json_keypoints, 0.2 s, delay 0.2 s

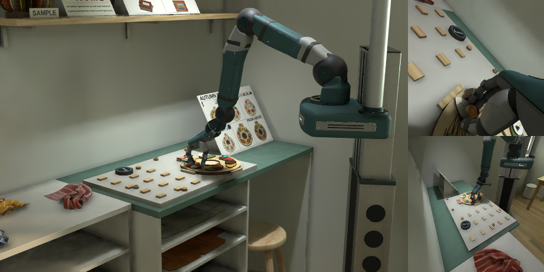R 535 -194 54, 0 0 -100, 91 -40 0, 30, tips 16 25 124, 25 69 125, 6 70 125. Base. Camera 250 1897 676, 12 -96 -24, -99 -12 0
{"arm": {"points": [535.5, -194.4, 173.8, 512.4, -184.4, 53.9, 558.0, -204.5, 53.7], "thumb": [15.7, 24.9, 124.5], "index": [24.7, 69.2, 125.0], "middle": [5.8, 70.3, 124.7]}, "base": [0.0, 0.0, 0.000]}

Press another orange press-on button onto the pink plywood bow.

{"arm": {"points": [558.8, -194.1, 191.9, 534.9, -184.2, 72.0, 581.9, -204.0, 71.8], "thumb": [15.7, 23.8, 124.4], "index": [23.7, 70.0, 126.0], "middle": [5.8, 69.3, 124.7]}}
